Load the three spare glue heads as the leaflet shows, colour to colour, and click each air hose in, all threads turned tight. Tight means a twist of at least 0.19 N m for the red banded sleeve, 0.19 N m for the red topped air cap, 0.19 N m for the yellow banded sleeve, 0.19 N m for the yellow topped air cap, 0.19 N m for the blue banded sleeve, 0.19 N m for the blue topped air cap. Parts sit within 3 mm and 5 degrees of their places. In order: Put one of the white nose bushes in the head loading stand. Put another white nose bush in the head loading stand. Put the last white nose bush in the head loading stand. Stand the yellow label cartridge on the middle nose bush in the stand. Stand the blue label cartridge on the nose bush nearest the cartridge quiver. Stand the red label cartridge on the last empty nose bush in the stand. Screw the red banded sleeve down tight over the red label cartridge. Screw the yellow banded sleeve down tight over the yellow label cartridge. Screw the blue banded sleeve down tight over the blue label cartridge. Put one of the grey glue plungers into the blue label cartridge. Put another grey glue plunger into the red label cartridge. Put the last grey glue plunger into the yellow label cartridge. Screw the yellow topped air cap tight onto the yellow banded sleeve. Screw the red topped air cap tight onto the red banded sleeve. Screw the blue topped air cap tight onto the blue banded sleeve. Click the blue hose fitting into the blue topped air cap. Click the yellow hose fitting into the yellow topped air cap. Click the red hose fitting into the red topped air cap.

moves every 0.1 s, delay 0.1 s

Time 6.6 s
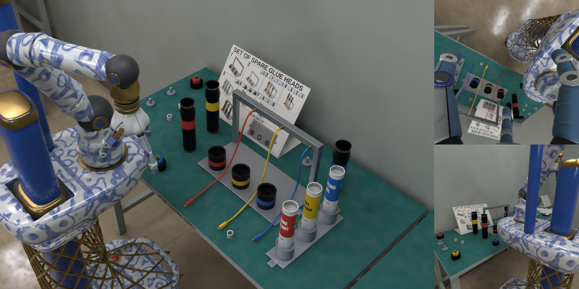C542 R451723491500600500432501573142t500418647i571541647m429541647e376669527

hold
hold
hold
hold
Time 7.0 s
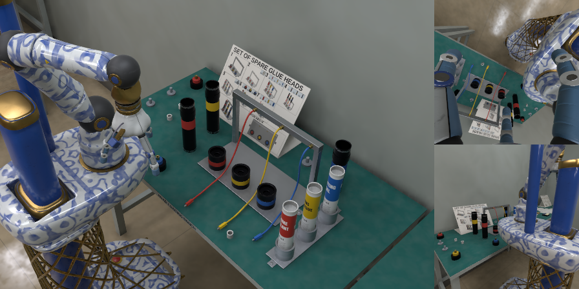C542 R451723491501600500432501573142t500418647i571541647m429541647e377669526

hold
R504500505t500502500i499499500m501499500
R509500512t500507500i494497500m506497500
R517502523t500512500i490494500m510494500
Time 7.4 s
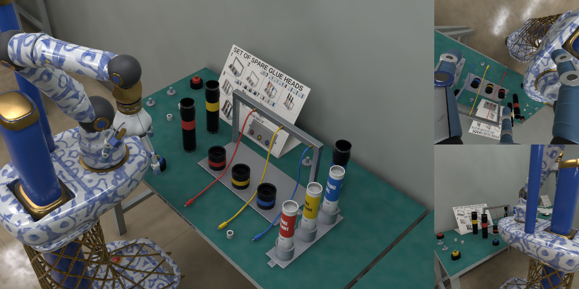C542 R452723492501600500432501573142t500419647i570540647m430540647e378669526

R524504533500501500500t500511500i490495500m510495500
R530508541t500509500i491495500m509495500
R533512547500501500500t500506500i491495500m509495500
R533515551t500505500i491494500m509494500
